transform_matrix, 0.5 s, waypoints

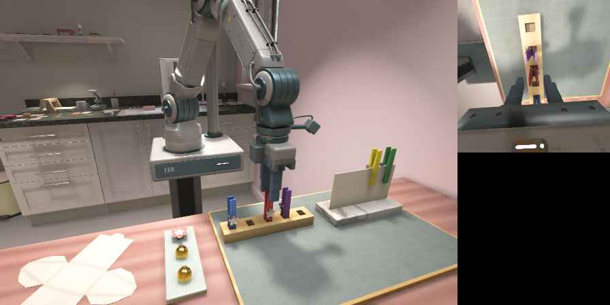R 526 151 114, -1 0 -100, 100 1 -1, 36. Base. Camera 925 -54 363, -91 25 -33, 27 96 -1
matrix: -0.012 1.000 -0.007 0.526 1.000 0.012 0.002 0.151 0.002 -0.007 -1.000 0.114; gripper: 0.036
base: 0.000 0.000 0.000

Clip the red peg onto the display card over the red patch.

matrix: -0.010 1.000 -0.006 0.526 1.000 0.010 -0.002 0.151 -0.001 -0.006 -1.000 0.089; gripper: 0.030
